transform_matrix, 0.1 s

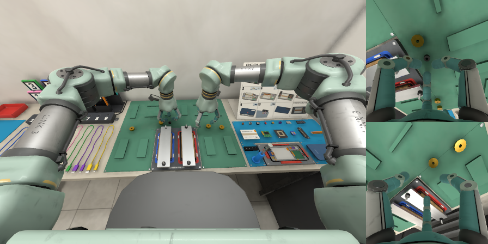R 514 -104 74, 0 1 -100, -93 -36 0, 68, tips 0 -49 147, 33 19 147, -34 19 147. L 561 73 36, 0 0 -100, 99 17 0, 23, tips 0 19 132, 17 -10 132, -16 -9 132. Base. Head 0 48. Camera 106 0 521, 67 0 -75, 0 -100 0
right matrix: 0.357 -0.934 0.003 0.514 -0.934 -0.357 0.005 -0.104 -0.004 -0.005 -1.000 0.074; gripper: 0.068; thumb: 0.000 -0.049 0.147; index: 0.033 0.019 0.147; middle: -0.034 0.019 0.147
left matrix: -0.169 0.986 -0.001 0.561 0.986 0.169 0.003 0.073 0.003 0.000 -1.000 0.036; gripper: 0.023; thumb: 0.000 0.019 0.132; index: 0.017 -0.010 0.132; middle: -0.016 -0.009 0.132
base: 0.000 0.000 0.000
head: -0.001 0.837

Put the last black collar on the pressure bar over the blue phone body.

right matrix: 0.803 -0.597 0.005 0.516 -0.597 -0.803 -0.002 -0.131 0.005 -0.002 -1.000 0.074; gripper: 0.049; thumb: 0.000 -0.038 0.147; index: 0.025 0.015 0.147; middle: -0.026 0.015 0.147
left gripper: 0.022
